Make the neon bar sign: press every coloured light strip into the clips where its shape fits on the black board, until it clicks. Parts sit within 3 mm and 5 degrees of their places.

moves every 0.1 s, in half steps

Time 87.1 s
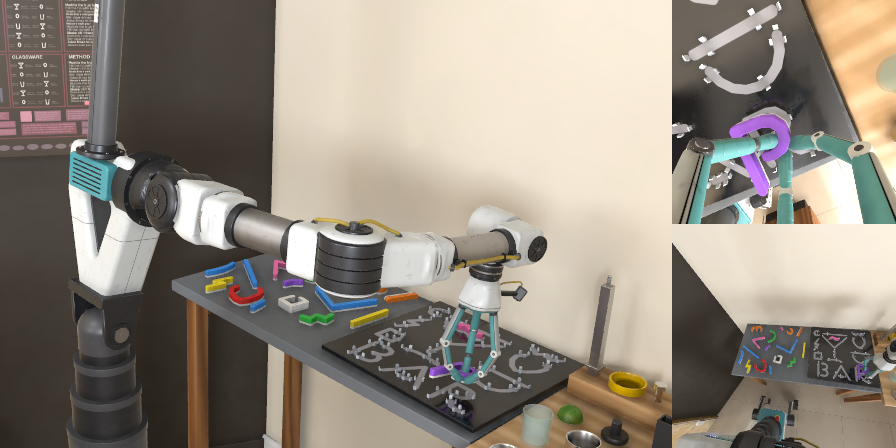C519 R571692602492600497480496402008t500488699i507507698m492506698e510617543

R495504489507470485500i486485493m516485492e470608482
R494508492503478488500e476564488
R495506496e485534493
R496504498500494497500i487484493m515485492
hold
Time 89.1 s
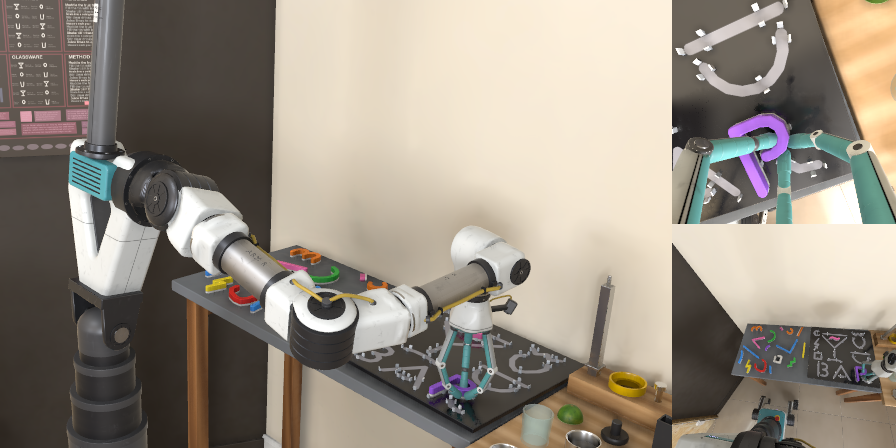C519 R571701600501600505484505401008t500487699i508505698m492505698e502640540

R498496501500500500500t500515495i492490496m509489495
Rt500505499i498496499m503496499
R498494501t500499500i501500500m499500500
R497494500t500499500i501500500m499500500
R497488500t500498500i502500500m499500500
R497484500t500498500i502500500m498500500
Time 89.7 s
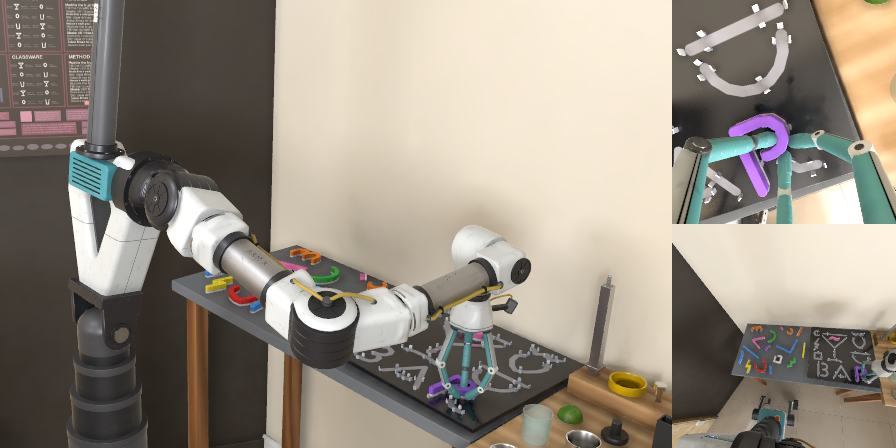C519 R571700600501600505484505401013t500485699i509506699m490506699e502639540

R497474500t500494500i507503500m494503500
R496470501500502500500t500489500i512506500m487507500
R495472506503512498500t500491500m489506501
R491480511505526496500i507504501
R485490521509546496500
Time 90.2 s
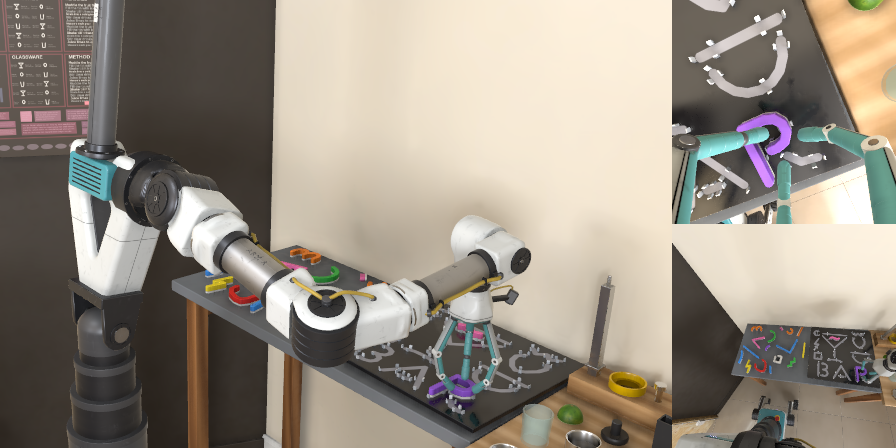C519 R571695601502600506478506403039t500474699i521512699m478513699e502639539

R483494527514558495500
R483496527514556495500
R486496522512546496500
R491496514508530497500
R495496506
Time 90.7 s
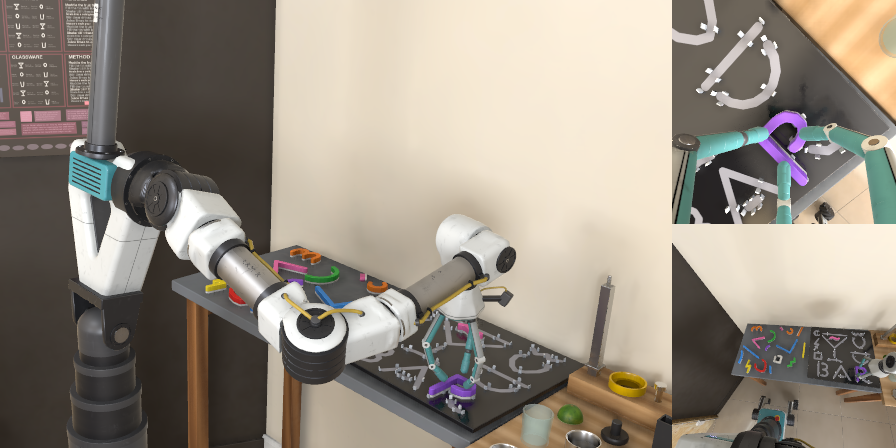C519 R569695606508599512446515417040t500474699i523513700m477513700e499646539

hold
hold
hold
R497504500
R497510500
R497518500
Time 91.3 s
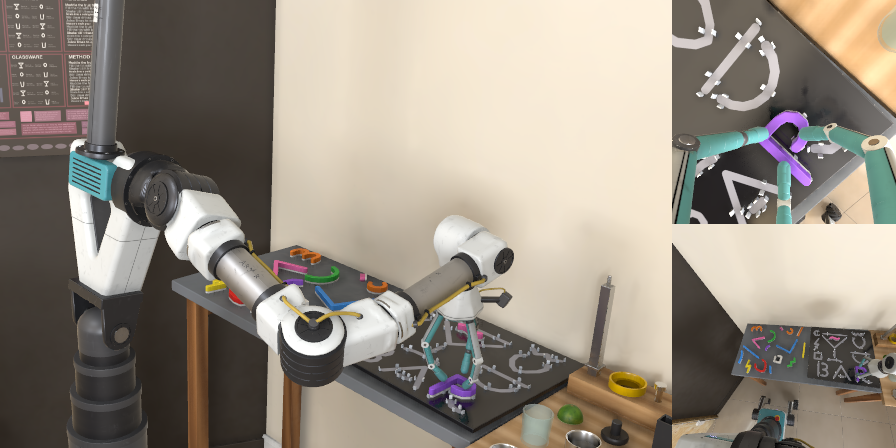C519 R569696607509599513445516418040t500474699i523513700m477513700e498647539

R497520500
R497526500
R497532500
hold
R500530500i500502502m499502502
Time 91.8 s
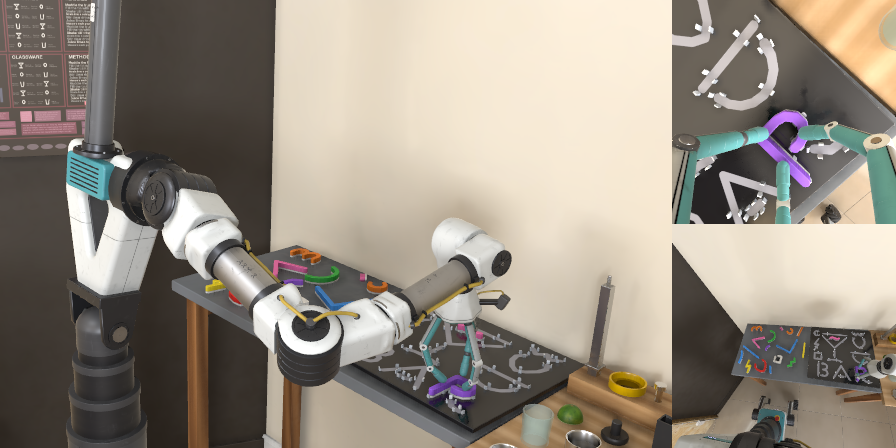C519 R568697606510599512445515418039t500474699i523512698m478511698e498647539

R500528500501500502500m499503503
Ri499503502
Rm498504503
Ri499503503m498504504
R500522500t500501500i500503502m498503502
R500514500t500509498i491496499m509496499
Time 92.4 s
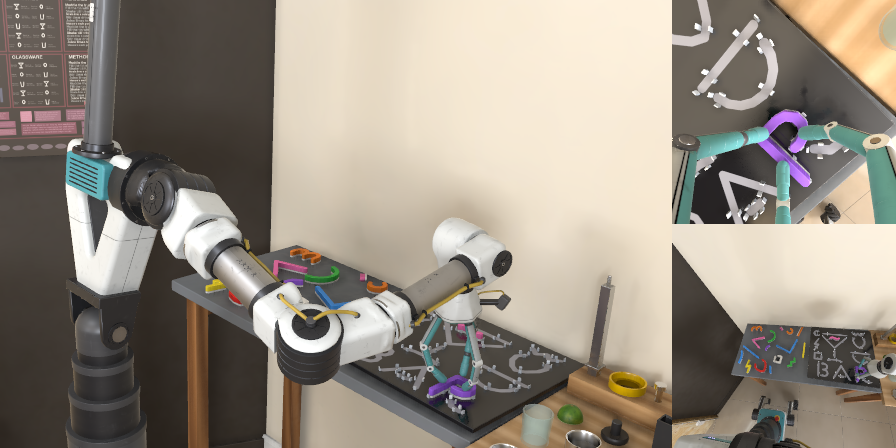C519 R568697606509599512445515418038t500474699i523512698m478511698e498647539

R489498513500496500500t500519494i478489493m521489493
R471480536500492500500t500526490i467483487m533483487
R444464570499484498500t500492502i506505503m493505503
R417462600496476498500t500483506e529470513
R400476614496470498500e537462520
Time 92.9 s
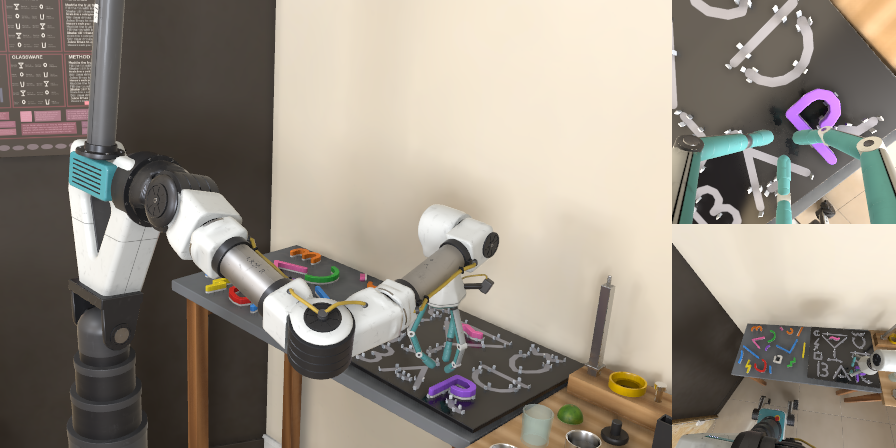C519 R560693618508599511453514413031t500477699i519511699m482510699e501644540

R401488616496470498500e542452524
R405494608497472500500e544450530
R413496598497474500500e542480541
R418498591498476501500e536532560
R424498590498478501500
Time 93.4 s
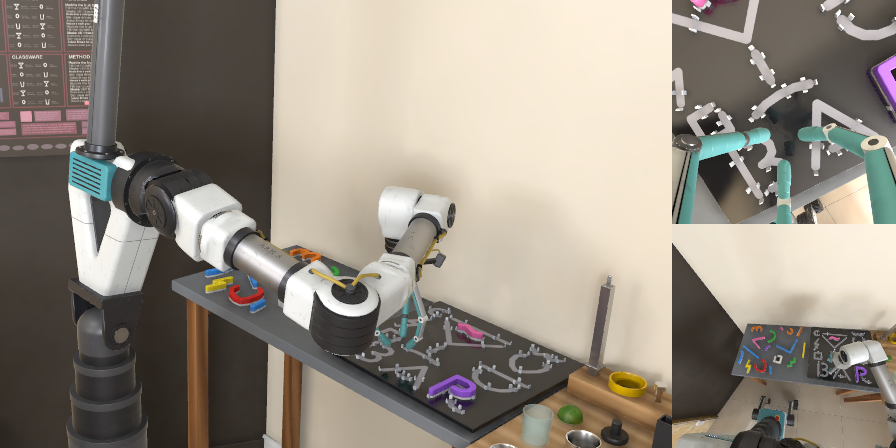C519 R541693639507599509471511405036t500475699i522512699m479512699e510638548

R416498603497474502500
R402496618496470501500e544562616
R392496630494466499500e554534629
R385494635494466499500e557506634
R380496631494466499500e555488638
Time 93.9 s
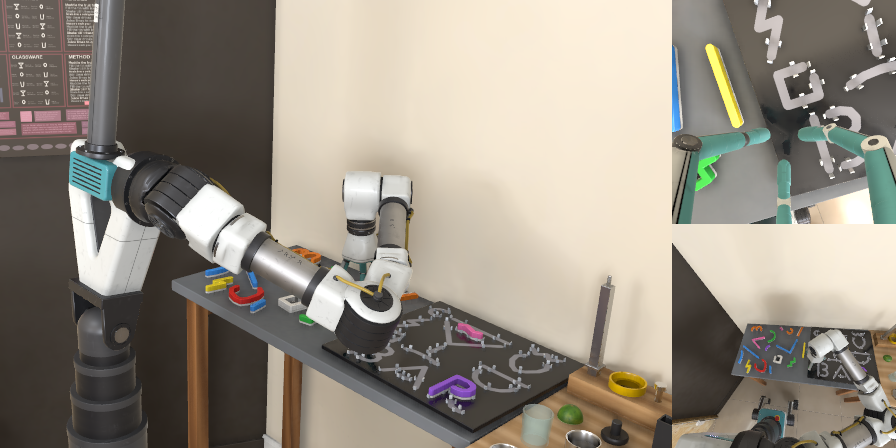C519 R521693664505600507492507401036t500475699i522512699m479512699e520650573

R375496628496466501500e549474642
R368498618496464501500e543462644
R362498610496464501500e535450647
R355498600496464501500e526438649
R350498594496466501500e511444655
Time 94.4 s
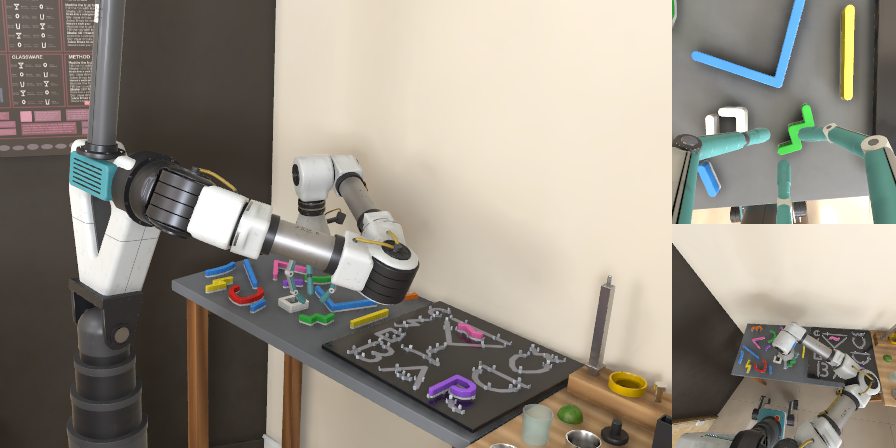C519 R493692689504600504518504402036t500475699i522512699m479512699e529642606

R346498587497466502500e496448658
R343500584497466502500e477466662
R343498584497466502500e463470663
R343498584497466502500e448470664
R343502584497466502500e433478657
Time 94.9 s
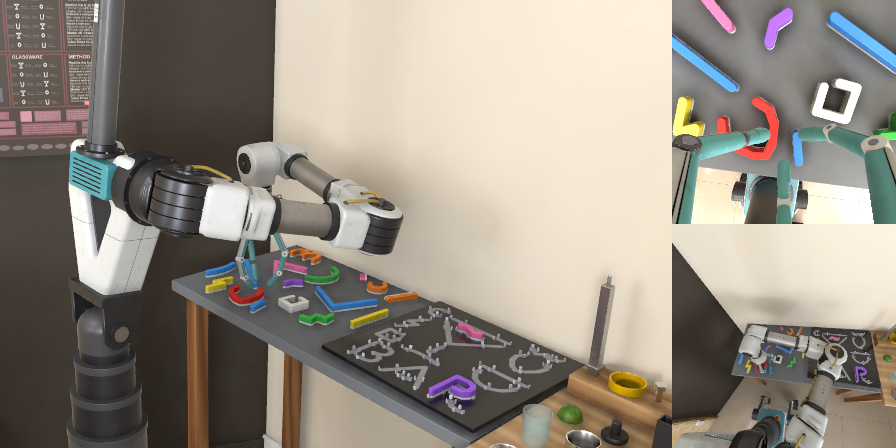C519 R462693707502600502541501409036t500475699i522512699m479512699e525633642

R347508581497468502500
R362518573497470502500
R385528559498476504500
R421530540500484503500
R454526521501490502500
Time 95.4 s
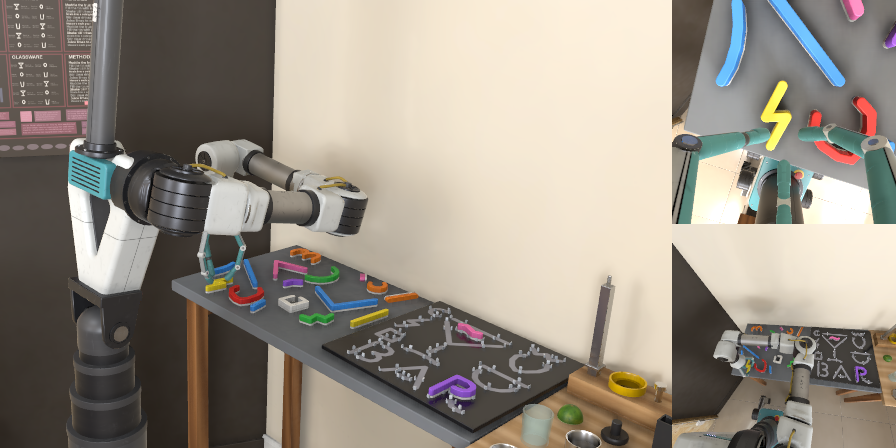C519 R437697720500600499557499418036t500475699i522512699m479512699e509634667

R479516508
hold
hold
hold
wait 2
R499512498t500504500i497498500m503498500
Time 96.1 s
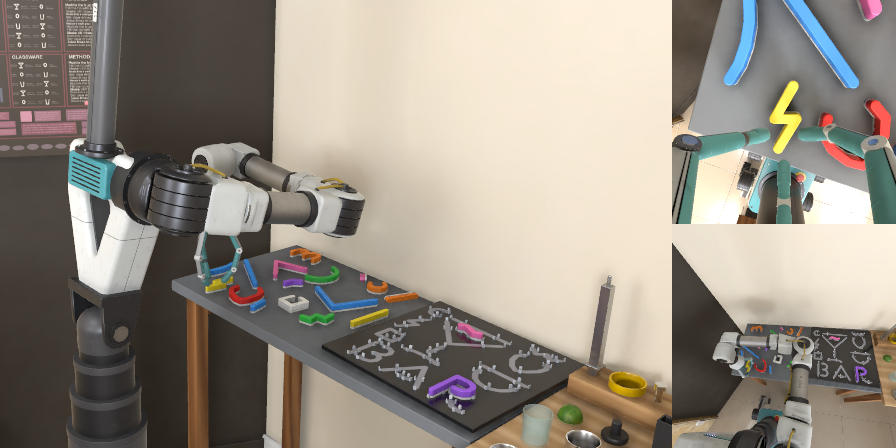C519 R436699721500600500558500418036t500475699i522512699m479512699e507635669

R500524497t500505500i496498500m504498500
R500528497t500505500i496498500
R500522497t500505500i496498500m504498500
Rt500505500i496498500m504498500
Rt500505500i496498500
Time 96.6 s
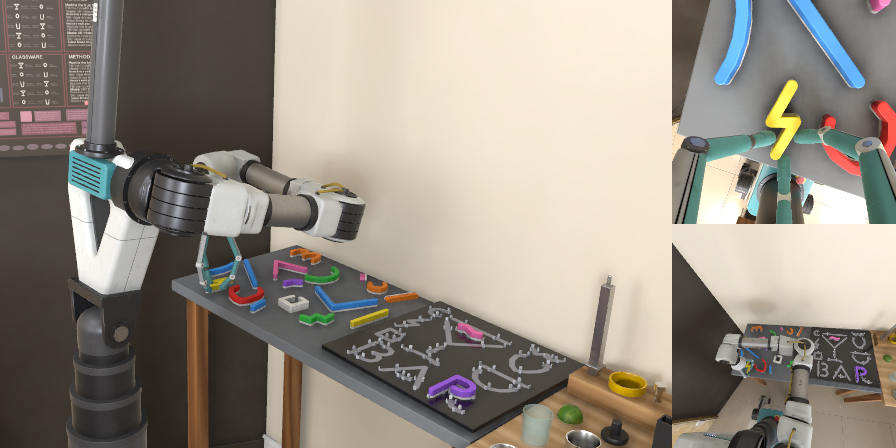C519 R436703720500600500558500418022t500484699i516509699m485509699e508637668

Rt500505500i496498500m504498500
Rt500501500i496498500m504498500
Rt500501500i500499500m500499500
Rt500508497i493495497m507495497
Rt500515494i485490493m514490493
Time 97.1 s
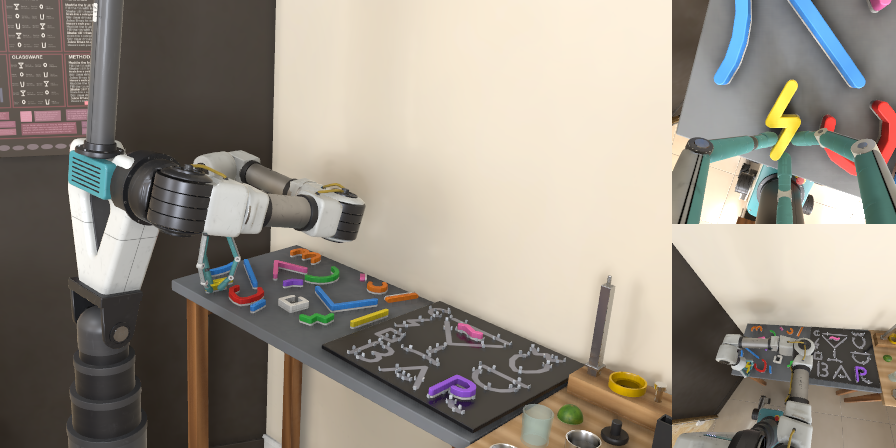C519 R436704720500600500558500418016t500486700i512508699m488508699e508637668

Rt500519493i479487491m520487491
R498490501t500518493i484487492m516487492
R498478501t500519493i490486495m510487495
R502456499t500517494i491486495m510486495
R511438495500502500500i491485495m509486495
